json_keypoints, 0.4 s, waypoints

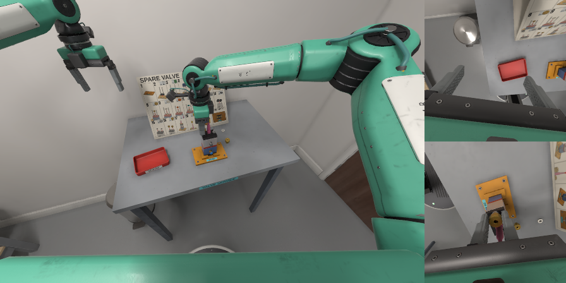R 556 35 163, 0 0 -100, 99 16 0, 24. L 626 378 302, 0 0 -100, 0 -100 0, 110. Camera 137 0 530, 69 -1 -72, -1 -100 0
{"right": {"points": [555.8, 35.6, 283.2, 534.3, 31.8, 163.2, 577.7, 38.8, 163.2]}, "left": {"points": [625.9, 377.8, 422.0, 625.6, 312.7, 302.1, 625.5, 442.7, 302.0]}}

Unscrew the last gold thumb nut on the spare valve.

{"right": {"points": [551.4, 32.1, 282.9, 543.4, 15.3, 162.8, 560.2, 49.2, 162.9]}, "left": {"points": [625.3, 377.9, 421.8, 625.2, 312.9, 301.8, 625.0, 442.9, 301.7]}}
